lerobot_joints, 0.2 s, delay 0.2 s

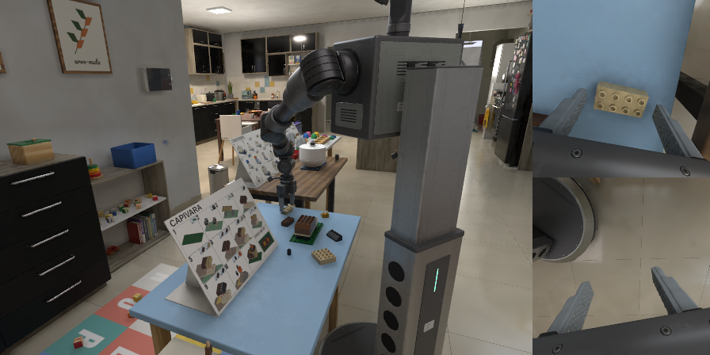R joints 65 66 -121 130 -50 -39 -89, 241 -380 142, 0 0 -100, 78 -63 0, 74. L joints 61 2 -106 45 -58 -9 -18, 539 106 33, 0 0 -100, 47 -88 0, 83. Torso joints 889. Base. Camera -670 797 619, 86 -41 -30, -44 -90 -3
{"right_j1.pos": 65.3, "right_j2.pos": 65.8, "right_j3.pos": -120.6, "right_j4.pos": 129.8, "right_j5.pos": -49.7, "right_j6.pos": -39.5, "right_j7.pos": -89.2, "right_grip.pos": 68, "left_j1.pos": 61.3, "left_j2.pos": 2.2, "left_j3.pos": -106.2, "left_j4.pos": 44.9, "left_j5.pos": -57.8, "left_j6.pos": -8.5, "left_j7.pos": -17.8, "left_grip.pos": 76, "t1.pos": 888.9, "forward.pos": 0.0, "left.pos": 0.0, "turn_left.pos": 0.0}

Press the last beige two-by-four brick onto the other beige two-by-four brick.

{"right_j1.pos": 65.3, "right_j2.pos": 65.8, "right_j3.pos": -120.6, "right_j4.pos": 129.8, "right_j5.pos": -49.7, "right_j6.pos": -39.5, "right_j7.pos": -89.2, "right_grip.pos": 68, "left_j1.pos": 59.8, "left_j2.pos": 0.4, "left_j3.pos": -107.3, "left_j4.pos": 40.3, "left_j5.pos": -56.2, "left_j6.pos": -7.4, "left_j7.pos": -19.8, "left_grip.pos": 39, "t1.pos": 889.0, "forward.pos": 0.2, "left.pos": 0.0, "turn_left.pos": 0.0}
